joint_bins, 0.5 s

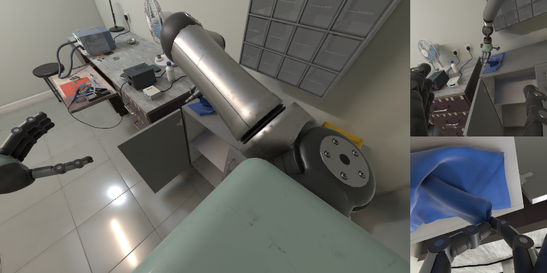R joints 107 2 118 77 57 5 118, 637 -537 885, 32 -8 -94, 33 94 3, 0, tips 0 7 133, 23 104 128, 0 18 150, -23 49 147. L joints 32 46 -20 117 -49 19 128, 528 50 1088, 22 -97 -8, -89 -16 -43, 126, tips 0 76 145, 23 -74 147, 0 -74 147, -23 -74 147. Torso joints 671. Camera 110 -53 1392, 45 -44 -78, -69 -72 0

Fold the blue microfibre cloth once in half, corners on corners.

128 120 125 135 132 125 113 1 128 128 128 128 128 128 128 128 128 128 128 128 128 128 128 128 128 128 128 255 128 128 128 128 128 128 128 128 128 128 128 128 128
